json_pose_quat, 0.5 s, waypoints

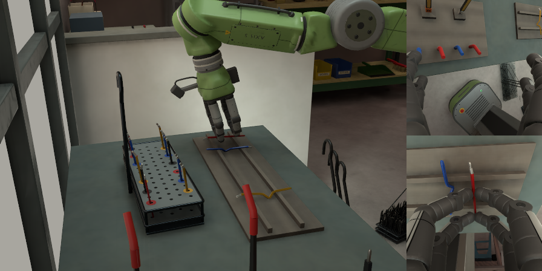R 401 -524 41, -20 13 -97, -54 -84 0, 0, tips 18 -8 146, 18 8 147, -18 7 146, -18 -7 146. L 602 37 140, 11 -58 -81, -59 -69 41, 126, tips 18 74 147, 18 -74 147, -18 -74 147, -18 74 147. Base. Camera 1067 92 394, -65 -67 -37, -71 70 -3
{"right": {"position": [0.401, -0.524, 0.041], "rotation": [0.035, -0.952, 0.281, 0.114], "gripper": 0.000, "thumb": [0.018, -0.008, 0.146], "index": [0.018, 0.008, 0.147], "middle": [-0.018, 0.007, 0.146], "ring": [-0.018, -0.007, 0.146]}, "left": {"position": [0.602, 0.037, 0.140], "rotation": [0.272, 0.909, -0.280, 0.146], "gripper": 0.126, "thumb": [0.018, 0.074, 0.147], "index": [0.018, -0.074, 0.147], "middle": [-0.018, -0.074, 0.147], "ring": [-0.018, 0.074, 0.147]}, "base": [0.000, 0.000, 0.000]}

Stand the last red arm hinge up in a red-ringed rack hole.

{"right": {"position": [0.461, -0.493, 0.092], "rotation": [-0.033, -0.951, 0.273, -0.139], "thumb": [0.018, -0.006, 0.145], "index": [0.018, 0.004, 0.146], "middle": [-0.018, 0.005, 0.146], "ring": [-0.018, -0.004, 0.145]}, "left": {"position": [0.601, 0.038, 0.140]}}
